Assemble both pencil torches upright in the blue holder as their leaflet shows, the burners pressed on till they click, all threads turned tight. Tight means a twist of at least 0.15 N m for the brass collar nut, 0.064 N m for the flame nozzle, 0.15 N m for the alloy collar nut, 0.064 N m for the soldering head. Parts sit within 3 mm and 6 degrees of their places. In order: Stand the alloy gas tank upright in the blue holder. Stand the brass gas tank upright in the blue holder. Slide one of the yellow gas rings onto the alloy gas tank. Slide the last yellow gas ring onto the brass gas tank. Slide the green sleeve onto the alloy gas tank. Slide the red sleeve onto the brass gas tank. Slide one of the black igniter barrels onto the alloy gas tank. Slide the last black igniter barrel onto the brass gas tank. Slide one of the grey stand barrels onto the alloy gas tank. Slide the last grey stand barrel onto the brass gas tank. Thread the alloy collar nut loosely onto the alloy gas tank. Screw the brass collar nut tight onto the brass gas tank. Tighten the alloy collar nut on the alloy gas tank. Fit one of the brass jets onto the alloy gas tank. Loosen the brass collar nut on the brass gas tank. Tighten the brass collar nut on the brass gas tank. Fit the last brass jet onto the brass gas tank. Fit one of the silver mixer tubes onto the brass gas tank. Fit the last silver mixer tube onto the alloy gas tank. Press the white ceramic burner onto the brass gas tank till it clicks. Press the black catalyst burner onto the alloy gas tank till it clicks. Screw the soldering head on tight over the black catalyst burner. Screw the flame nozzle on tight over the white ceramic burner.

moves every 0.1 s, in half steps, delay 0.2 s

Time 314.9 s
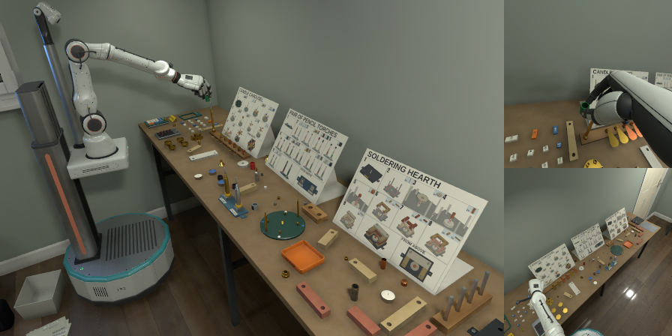C529 R414651757521589540598479495000t520566676i522605678m509564589r485561580l469560573e284563683

R492496492500494502500
R492496492500494500500
R494496491500494500500
R494496491500492500500
R492498492500492500500
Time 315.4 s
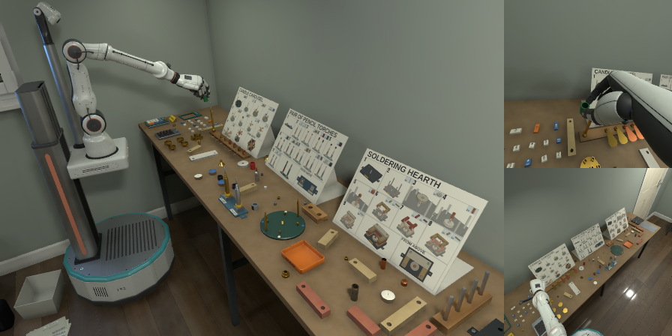C529 R412651755519589541598479501000t520566676i522605678m509564589r485561580l469560573e282563682

R491496490500494500500
R491496490500494500500
R491496490500492500500
R491496490500490500500
R491496488500490500500
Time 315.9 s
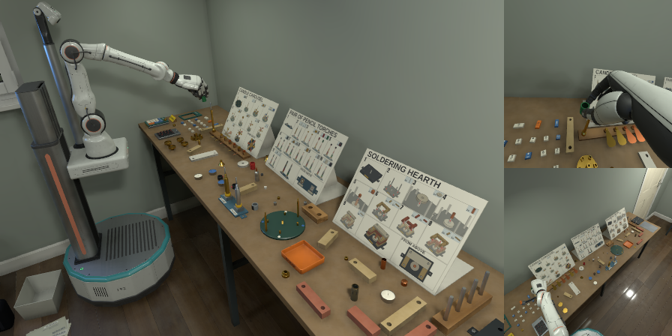C529 R410650753516589542598479507000t520566676i522605678m509564589r485561580l469560573e280563681

R488496486500488500500
R486494483500486500500
R482492478500482500500
R477492473498476500500
R474490469498472500500
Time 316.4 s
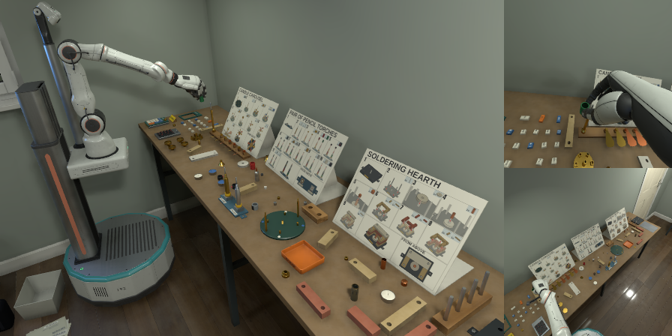C529 R406649750511589544596479519000t520566676i522605678m509564589r485561580l469560573e277563680

R468488462500466502500
R463486458500462502500t501506498i500494499
R469488464500468502500
R477492473500476502500
R488498484499486502500
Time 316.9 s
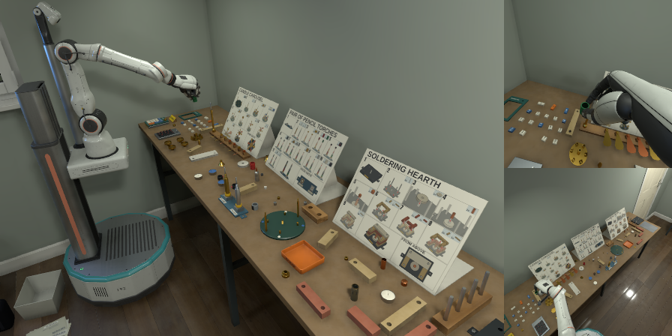C529 R397646740499589545586478546000t520566676i522605678m509564589r485561580l469560573e275563681

hold
hold
hold
hold
hold
